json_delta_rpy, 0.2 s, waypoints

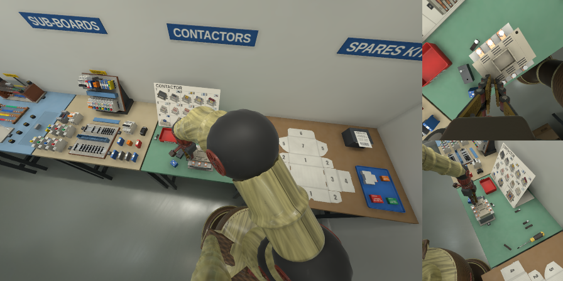R 281 473 131, 0 0 -100, -30 -95 0, 8. Camera 32 226 933, 43 20 -88, 43 -90 0

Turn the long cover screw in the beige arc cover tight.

{"arm": {"position": {"x": -1.3, "y": -3.4, "z": 0.2}, "rotation": {"roll": -0.1, "pitch": 0.0, "yaw": -31.5}, "grip": 0.05}}
